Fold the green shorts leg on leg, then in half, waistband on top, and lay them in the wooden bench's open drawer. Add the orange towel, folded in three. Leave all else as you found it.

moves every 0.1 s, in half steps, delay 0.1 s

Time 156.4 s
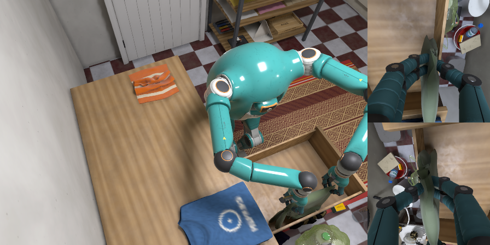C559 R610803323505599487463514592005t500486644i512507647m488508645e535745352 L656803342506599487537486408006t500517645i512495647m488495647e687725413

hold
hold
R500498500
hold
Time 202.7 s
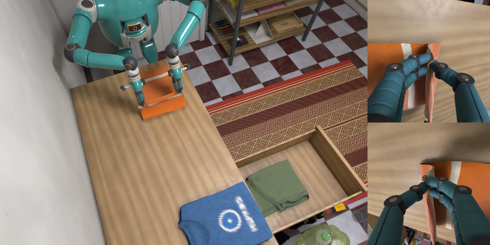C559 R436803460512594469464533588000t500492646i512503645m488507647e356746495 L486803480512594470535467412000t500508645i512496646m488494646e513723559

R487534518507500503500 L494534522509498504500
R489536515509502504500 L495536520509498504500e500512496
R490538513509502504500 L499536517508500502500e498512495
R490538513507500503500 L498536514508500502500e498514495
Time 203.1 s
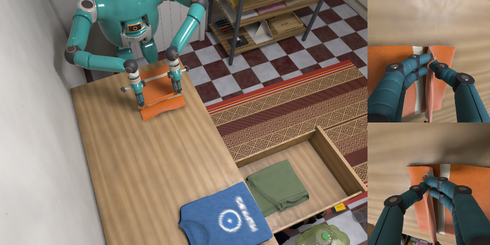C559 R434810464510596475464527589000t500492646i512503645m488507647e355750495 L484810484510596475536473411000t500508645i512496646m488494646e513725559

R491538511507500503500 L498536514507500503500
R492532507507502503500 L501530512505500503500
R494522504 L503522508504500500500
R495512502501500503500 L502514505
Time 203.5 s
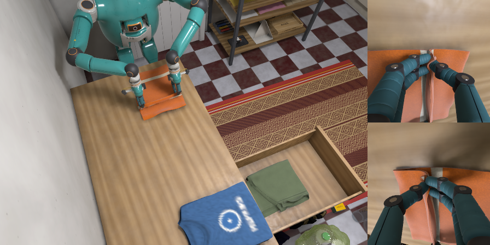C559 R433817466509598480464522591000t500492646i512503645m488507647e356753496 L483816486508598479536478409000t500508645i512496646m488494646e513729557

L503508503503498499500
R496504500
hold
Rt500527483i500486492m500479489 Lt500474485i500518490m500519491
R496502500504500502500t500515490i500498497m500490494 L504502502504500502500t500487492i500507496m500507496
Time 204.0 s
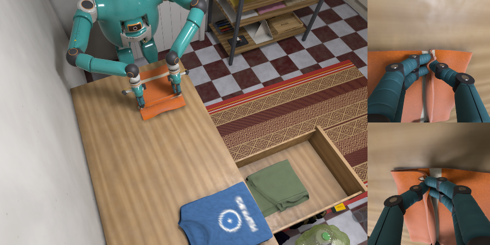C559 R433818467508598480463522590000t500492646i512502644m488507647e356754496 L483817487508598481537479409000t500508645i512496646m488494646e513729557

R496502500507500503500t500489498i500520502m500514499 L504502502505500503500t500512500i500484501m500485501
R496502498509502504500t500471499i500530503m500528500 L504502502510500502500t500528500i500468501m500471501
R498500499511502505500t500469501i500535502m500528501 L504500502512500503500t500529501i500468501m500472501
R501498503513500506500t500476500i500523500m500523500 L497498501511500505500t500524500i500477500m500477500
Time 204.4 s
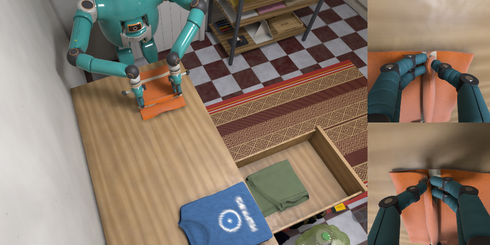C559 R433818466506599484463517591018t500482645i512516646m488518646e357754496 L483818487507599485537483409018t500518645i512483647m488483647e512731556

R501498503513500506500t500490500i500512500m500511500 L497498501513500506500t500511499i500490499m500489499
R502498501513500506500 L497498501513500506500t500504500
R502498501514500504500 L498498499511500505500
R501498503514500504500 L498496499511500505500
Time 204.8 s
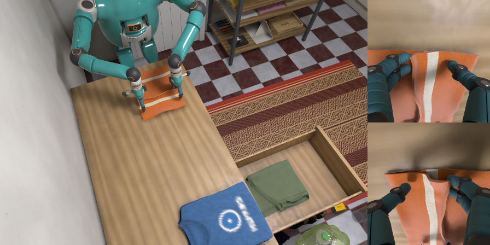C559 R433818467502600494463507593062t500460645i512539647m488539647e361754496 L483817487503600494537494407062t500541645i512461647m488461646e511733555

R500498500511500505500 L500498500513500506500
R500498500511500505500 L500498500514500504500
R500500500513500506500 L498498499512500503500
R500498500513500506500 L498498499511500505500
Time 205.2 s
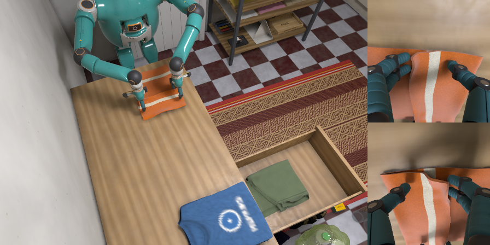C559 R433817467499600503463496593063t500459646i512539647m488539647e366754496 L483817488499600504537504407063t500540646i512461646m488461646e508736552

R501498503511500505500 L500498500513500506500
R502498501511500505500 L500498500513500506500
R502498501513500506500 L497498501511500505500
R500498500514500504500 L498498499511500505500
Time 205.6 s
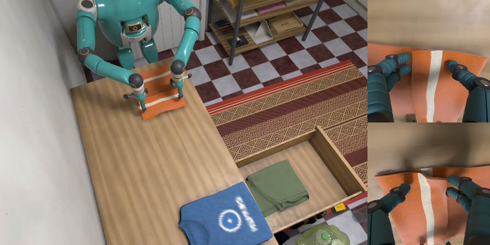C559 R433817468494599513463486592063t500459646i512539647m488539647e371754497 L482816488495599513537514408063t500540646i512461646m488461646e504739550

R500500500512500503500 L498498499511500505500
R500500500509500504500 L498500499510500502500
R501498503507500503500 L500500500508500502500
L499500502504500502500
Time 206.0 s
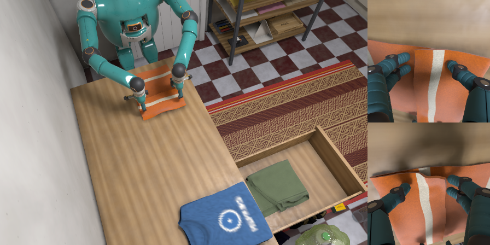C559 R433816468491597522464477590063t500459646i512539647m488539647e377755498 L482815488492597521537523410063t500540646i512461646m488461646e500742548

R500500500
hold
hold
R501502498 L501502498
R501506498 L499504497
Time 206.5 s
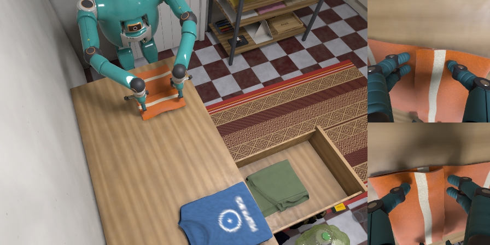C559 R433816468491597523464475590063t500459646i512539647m488539647e378755498 L482816488491597523536524410063t500540646i512461646m488461646e499743547

R502508501 L498508499
R501510503 L496510500
R501508503 L495508502
R500506504 L496506505
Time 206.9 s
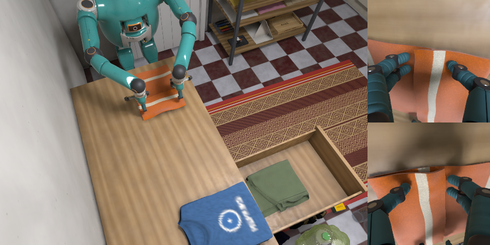C559 R433818468491597523464475590063t500459646i512539647m488539647e378755498 L482817488491597523537524410062t500540646i512461646m488461646e499744547

R497504507 L497506507
R495502511 L495506511
R495502511t500501500 L494504513
R495502511 L496504514t500498499
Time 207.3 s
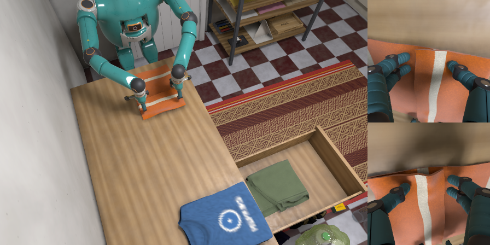C559 R433818470491597523464475590063t500459645i512539647m488539647e376756498 L481817489491597522537523410064t500541646i512461646m488461646e500743548

R495500511 L496504514
R495500511 L496504514t500498500
R497502507 L497504512
R499502506 L497504507
